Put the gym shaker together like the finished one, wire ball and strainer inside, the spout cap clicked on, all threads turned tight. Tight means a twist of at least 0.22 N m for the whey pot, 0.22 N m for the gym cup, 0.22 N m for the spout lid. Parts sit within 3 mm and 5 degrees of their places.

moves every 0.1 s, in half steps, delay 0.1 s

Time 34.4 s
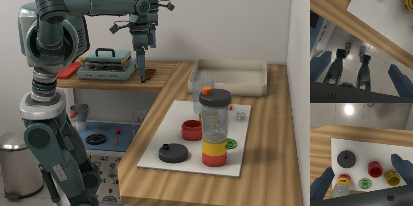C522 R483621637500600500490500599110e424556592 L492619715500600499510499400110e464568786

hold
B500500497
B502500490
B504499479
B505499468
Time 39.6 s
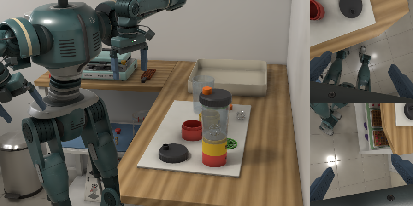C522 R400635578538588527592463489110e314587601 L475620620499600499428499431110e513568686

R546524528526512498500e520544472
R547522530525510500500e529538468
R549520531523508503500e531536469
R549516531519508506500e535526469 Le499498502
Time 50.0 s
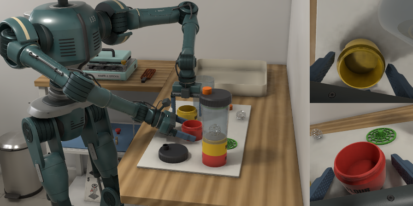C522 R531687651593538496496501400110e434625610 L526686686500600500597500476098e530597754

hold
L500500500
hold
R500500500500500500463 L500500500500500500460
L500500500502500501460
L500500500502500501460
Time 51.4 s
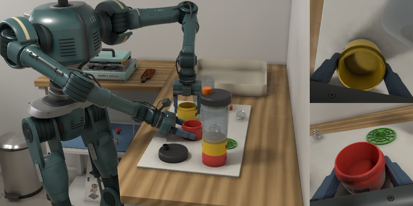C522 R531687651593538496496500400077e434625610 L526682686500600500599500489079e530596755

L527430462501394498500e506474476
L540450444501390498500e513474450
R500500500 L542472427501388498500e518478430
L535488419501390498500e517490418
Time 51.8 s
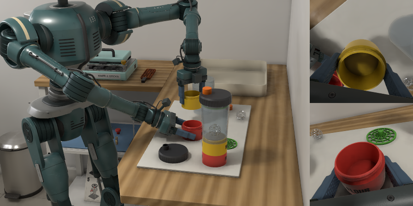C522 R531687651593538496496500400077e434625610 L531668678500600501582500557079e531592751

L513496414501390498500e514490412
L490500413499390497500e508492413
L471498418499394497500e503490420
L464498428499404497500
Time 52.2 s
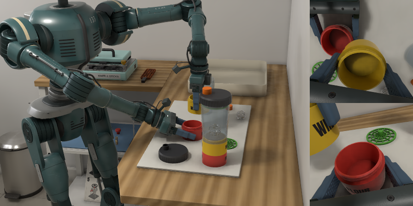C522 R531687651593538496496500400077e434625610 L535666663499600501527499596079e533590733

L468498446501426498500
L478498465500450500500
L491498484500474500500
hold
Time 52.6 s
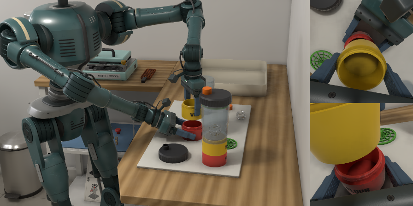C522 R531687651593538496496501400077e434625610 L528666649500600501464499593079e533589721

hold
hold
hold
L502522501
L504544502
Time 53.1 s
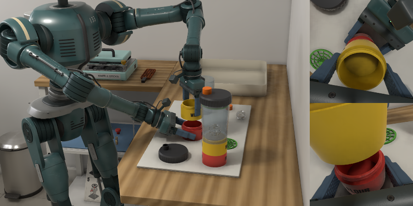C522 R531687651593538496496501400077e434625610 L528666648500600501460499592079e533589720

L502544501
L503528499498500499500
L500520500
L500518500
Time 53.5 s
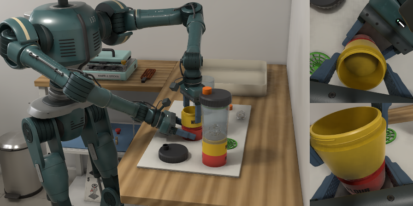C522 R531687651593538496496501400077e434625610 L528673649500600501460499592079e533592719

L500512500
hold
hold
L499504502502512501500
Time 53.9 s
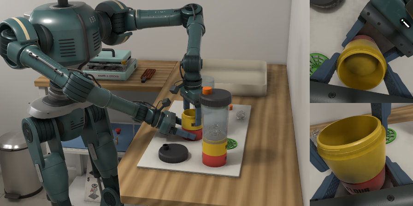C522 R531687651593537496496501400077e434625610 L528675648500600500460500592079e533593719

L499504502502534501500
L500504500502560501500
L500504500502582501500
L500504500502594501500
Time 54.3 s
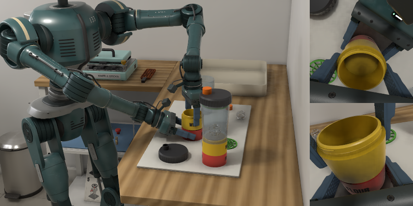C522 R531687651593537496496501400077e434625610 L528675648500600500481500598079e533594719

L500504500502600501500
L500504500502600501500
L500504500502600501500
L500504500502598501500
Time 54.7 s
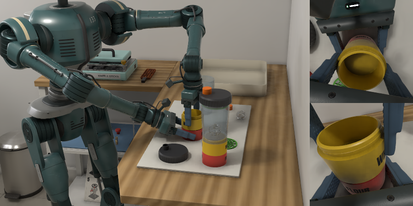C522 R531687651593537496496501400077e434626610 L528676649500600500547500588079e533595720

L500504500502598501500
L500504500500600500500
L500504500500600500500
L500504500500600500500
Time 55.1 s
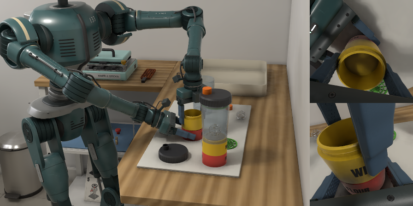C522 R531687651593537496496501400077e434626610 L528676649499600500593501538079e533596720

L500504500502600501500
L501502498500598500500
L499504497500598500500
L498504499500600500500
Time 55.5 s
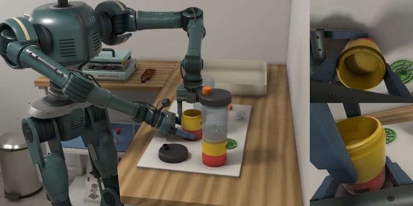C522 R531687651593537496496501400077e434625610 L528676649499600500595501469079e534597720

L498502499500600500500
L498502499500600500500
L498504499500598500500
L498504499500598500500
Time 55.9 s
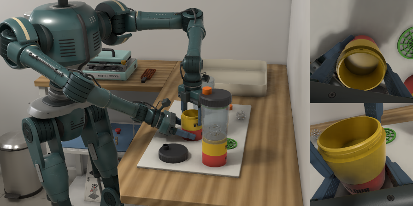C522 R531687651593537496496501400077e434625610 L528676649500600500553500415079e534598720

L498504499499598502500
L498504499499600502500
L498504499499598502500
L498504499499594502500
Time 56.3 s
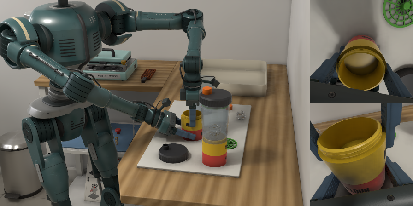C522 R531687651593538496496500400077e434625610 L528676649500600500486500401079e534599721

L498504499499590502500
L498502499499580502500
L498504499499566502500
L498504499501550503500
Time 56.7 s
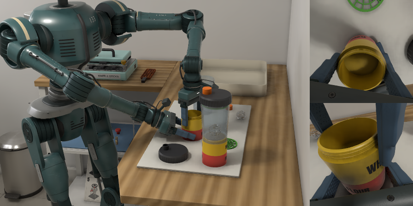C522 R531687651592538496496500400077e434625610 L528676649500600500430500429079e534599721

L498504499501536503500
L498504499499526502500
L497504501499520502500
L497504501499514502500
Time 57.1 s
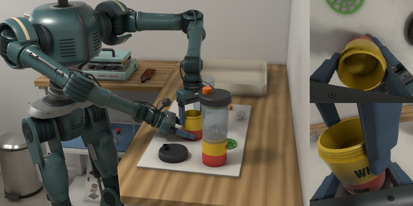C522 R531687651592538495495500400077e434625610 L528676649500600501413501450079e534599721

hold
hold
L500500500500500500515
hold
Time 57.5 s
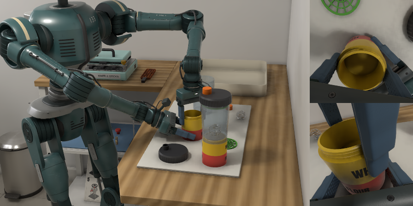C522 R531687651593538495495500400077e434625610 L528676649501600500411501455079e534600721

hold
hold
L500498500
L500488500
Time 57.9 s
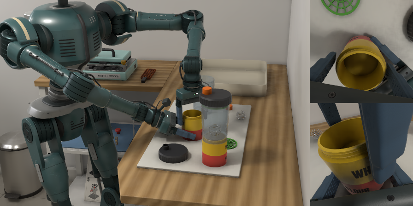C522 R531687651593538497496501400077e434625610 L528676649501600500411501455094e534600721

L500474500499502502500
L499458502
L500448504500496500500
L506444526502460501500
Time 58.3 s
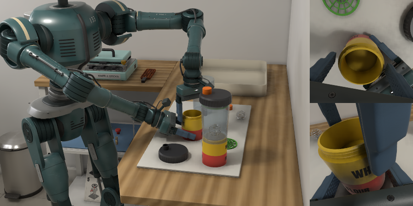C522 R531687651593538496496501400077e434625610 L528673649500600500410500456094e534598722

L514444553502422501514
L519452574501398498500
L519458579501394498500e494480583
L521462579501392498500
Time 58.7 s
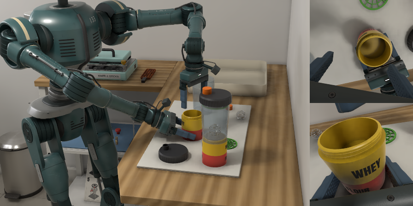C522 R531687651593538496496501400077e434625610 L531660658500600500439500420108e534594733

L521464582502392501500
L520468584502392501500
L520468584502394501500
L521470582501394498500
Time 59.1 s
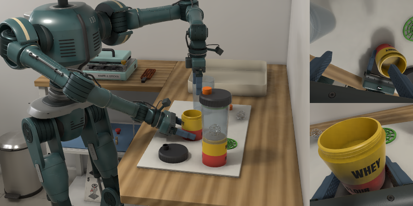C522 R531687651593538496496501400077e434625610 L535653675499600500512500401108e531592750

L523470583501394498500
L522474585503394499500
L522480585502394501500
L521494582503396499500
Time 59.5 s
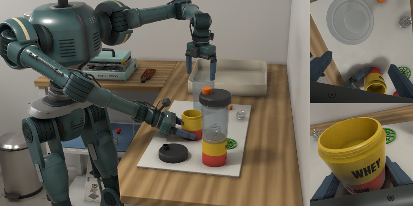C522 R531687651593538496496501400077e434625610 L540646693499600500577500437108e524594766

L518508576503404499500
L513520552503426499500
L507526524500450500500
L503520506500474500500
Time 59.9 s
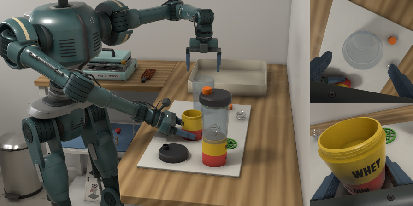C522 R531687651593538496496500400077e434625610 L544647707499600500600501493108e517598778

hold
hold
hold
L498514499
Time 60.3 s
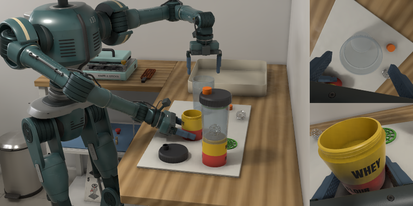C522 R531687651593538496496500400077e434625610 L544650708499600500600501510108e516598778

L498530499
L497544501501500498500
L499550502
L499554502
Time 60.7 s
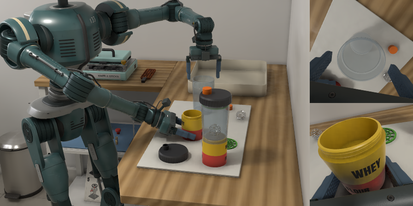C522 R531687651593538496496500400077e434625610 L544655708499600500600500509108e516599778

L500550500
L500538500
L500524500
hold
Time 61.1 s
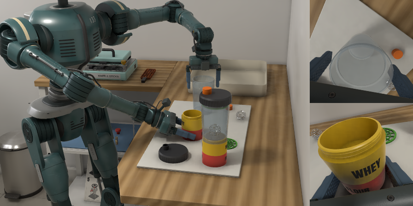C522 R531687651593538496496500400077e434625610 L544666708500600500600500509108e517599778

hold
L501500498
hold
L500500500500500500460
L500500500500500500460
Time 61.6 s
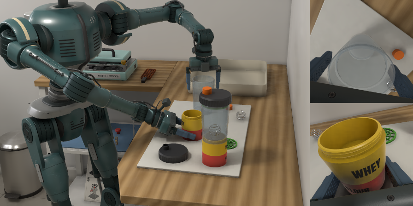C522 R531687651593538496496500400077e434625610 L544666708500600500600500509108e517600778

L500500500500500500460
L500500500500500500460
L500500500500500500490
L500500500500500500490
L499496497500498500490
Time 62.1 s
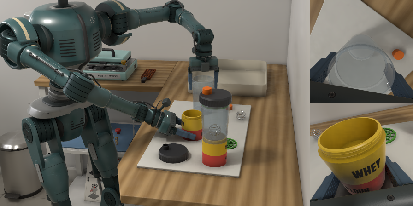C522 R531687651593538496496500400077e434625610 L544666708500600500600500509093e517600778

L496474486501484498500
L492448468499464497500
L483432439500438500500
L476430414500416500500
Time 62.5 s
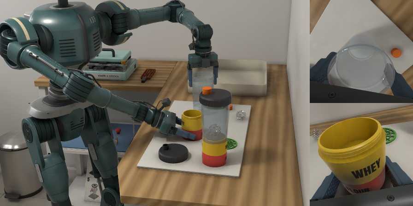C522 R531687651593538496496500400077e434625610 L543660704501600500596499527093e518599776

L475430400501404498500
L475434395501400498500e545470413
L473436394498400499500e539464403
L473438394498402499500e531460401
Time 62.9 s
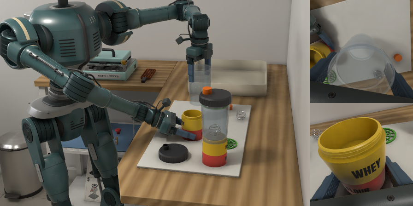C522 R531687651593538496496500400077e434625610 L538647686500600500565499576092e527595761

L471442393498402499500
L472444392501402498500
L472460392501404498500
L475476400498412499500
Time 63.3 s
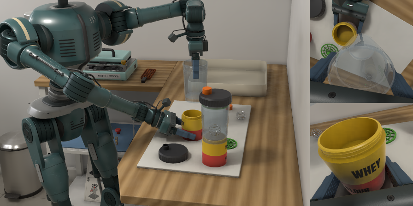C522 R531687651593538496496500400077e434625610 L531634661500600501493499600092e532587739

L483502431498434499500
L490520465498456499500
L498520487498476499500
hold
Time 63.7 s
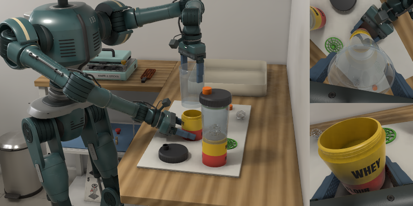C522 R531687651593538496496500400077e434625610 L528635648501600500452500588092e532584724

hold
hold
L502522501
L504544502
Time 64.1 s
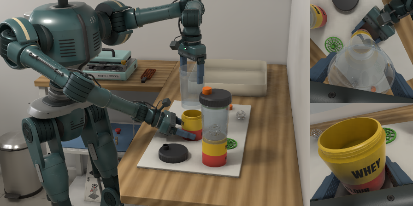C522 R531687651593538496496501400077e434625610 L528635648501600499451501587092e533585724

L504544502
L502528501
L500520500
L500518500
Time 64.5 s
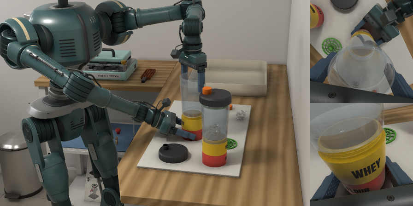C522 R531687651593538496496500400077e434625610 L528643648501600499451501587093e533588724

L502514501
hold
L500504500
hold
L500504500501504498500
L500504500500524500500
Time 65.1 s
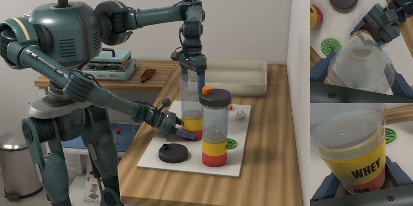C522 R531687651593538496496501400077e434625610 L528645648500600499451501587093e533589724

L500504500502548501500
L500504500502572501500
L500504500502588501500
L500502500502598501500
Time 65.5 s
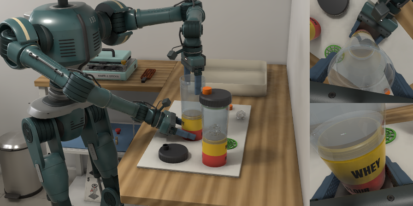C522 R531687651593538496496501400077e434625610 L528645648500600500471501596092e533589724

L502502501500600500500
L502504501500598500500
L500504500501598498500
L500504500501598498500
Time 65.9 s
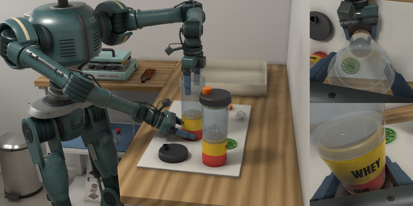C522 R531687651593538496496501400077e434625610 L528645648500600499538501593092e533591724

L500502500501600498500
L502504501501598498500
L503504499501598498500
L503504499501598498500
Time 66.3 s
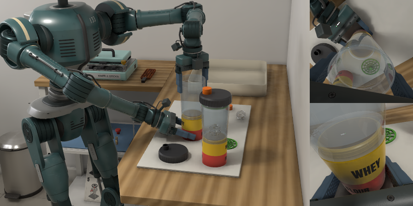C522 R531687651593537496496501400077e434626610 L528645648500600500592500539092e534592724

L501502498501598498500
L501502498501598498500
L501504498501600498500
L503504499500600500500
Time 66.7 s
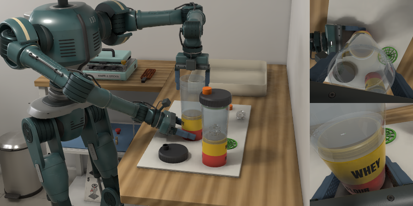C522 R531687651593537496496501400077e434626610 L528645648500600500596500471092e534593724

L503504499500598500500
L501502498498598499500
L500502500499598497500
L500504500498598499500
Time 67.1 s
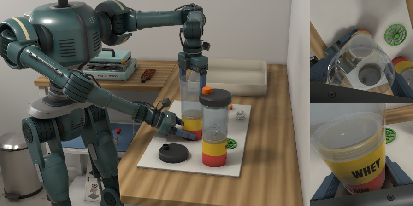C522 R531687651593537496496501400077e434625610 L528645648500600500554500416092e534595724

L501502498500598500500
L501502498500598500500
L501504498500596500500
L501504498500592500500
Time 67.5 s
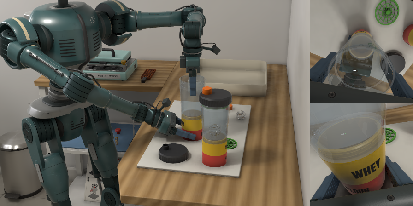C522 R531687651593537496496501400077e434625610 L528645648500600500487500401092e534595724

L501502498500584500500
L500502500500572500500
L500504500498558499500
L500504500498544499500
